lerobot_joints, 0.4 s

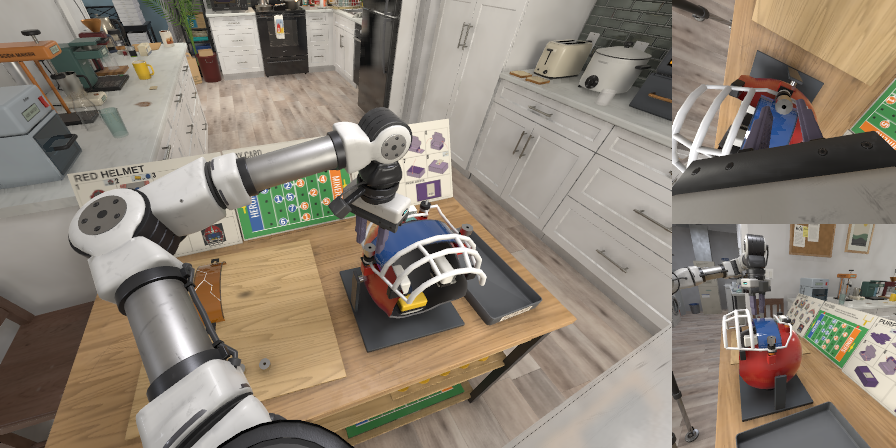R joints -20 99 76 116 76 99 144, 569 -265 292, 0 0 -100, 88 47 0, 34. Torso joints 687. Base. Head -25 43. Camera 245 -36 704, 66 -31 -68, -43 -90 0
{"j1.pos": -20.2, "j2.pos": 99.0, "j3.pos": 75.7, "j4.pos": 116.1, "j5.pos": 75.7, "j6.pos": 98.7, "j7.pos": 144.1, "grip.pos": 30, "t1.pos": 687.2, "forward.pos": 0.0, "left.pos": 0.0, "turn_left.pos": 0.0, "pan.pos": -25.4, "tilt.pos": 43.0}

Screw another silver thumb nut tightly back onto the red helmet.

{"j1.pos": -29.8, "j2.pos": 106.2, "j3.pos": 75.7, "j4.pos": 120.1, "j5.pos": 69.0, "j6.pos": 94.0, "j7.pos": 108.1, "grip.pos": 30, "t1.pos": 687.4, "forward.pos": -0.1, "left.pos": -0.1, "turn_left.pos": 0.0, "pan.pos": -25.5, "tilt.pos": 43.0}
